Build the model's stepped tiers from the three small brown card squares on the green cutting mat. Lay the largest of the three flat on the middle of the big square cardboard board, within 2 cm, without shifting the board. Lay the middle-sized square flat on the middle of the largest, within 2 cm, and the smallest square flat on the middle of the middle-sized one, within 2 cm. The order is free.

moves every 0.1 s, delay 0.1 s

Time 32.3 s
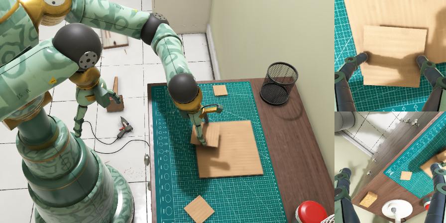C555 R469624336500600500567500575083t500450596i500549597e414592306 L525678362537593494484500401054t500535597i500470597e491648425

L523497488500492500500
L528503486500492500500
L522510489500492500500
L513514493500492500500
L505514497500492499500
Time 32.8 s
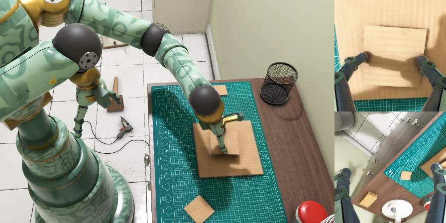C555 R469624336500600500567500575083t500450596i500549597e414592306 L537680356537593500498500400054t500535597i500470597e492647413

L501511499499494499500
L499507500500497500500
L498504500500499500500
hold
hold
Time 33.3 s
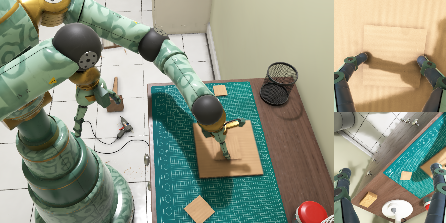C555 R469624336500600500567500575083t500450596i500549597e414592306 L538685355538593502505500400054t500535597i500470597e491649410

L499500501
hold
Li500508500
L499499501t500496500i500504500
Lt500501500i500497501
L499498500t500503500i500492500
L498497500t500504500i500491500
L498495500i500491499
L498491501i500496500
L498486501i500499500
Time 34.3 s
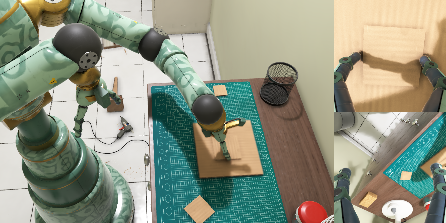C555 R469624336500600500567500575083t500450596i500549597e414592306 L538684355538593502505500400066t500539597i500462597e491648410

L499484500
L499489500i500501500
L498495500
hold
hold
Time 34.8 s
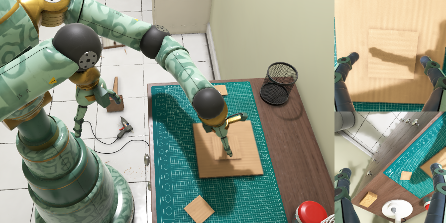C555 R469624336500600500567500575083t500450596i500549597e414592306 L538679355538593502505500400067t500539597i500461597e492646410

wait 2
L494497493500506500500t500496500i500505500
L490494486500513500500
L486493479500517501500
L483493474500519501500t500498500i500505500
L482494471500520501500t500498500
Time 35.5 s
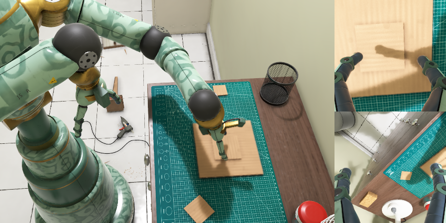C555 R469624336500600500567500575083t500451596i500549597e414592306 L535677350537593496490500401059t500536597i500465597e492646408

L482495470500520500500t500502500i500501500
L482496471500519500500t500491500i500516499
L481498471500519501500t500497500i500501500
L481500471500519501500t500489499i500515498
L482501471500520500500t500501500i500494500
